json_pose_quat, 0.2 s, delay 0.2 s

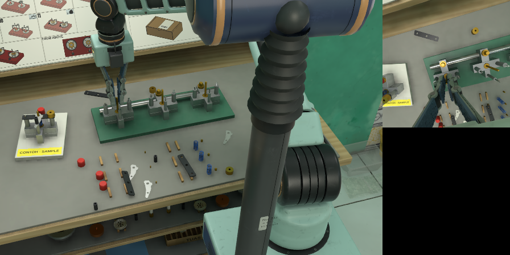R 553 280 97, 0 0 -100, 7 -100 0, 8. Camera -565 379 979, 72 -20 -66, -24 -97 2
{"arm": {"position": [0.553, 0.280, 0.097], "rotation": [0.002, -0.999, -0.034, 0.002], "gripper": 0.008}}

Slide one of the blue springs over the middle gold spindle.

{"arm": {"position": [0.553, 0.280, 0.105], "gripper": 0.019}}
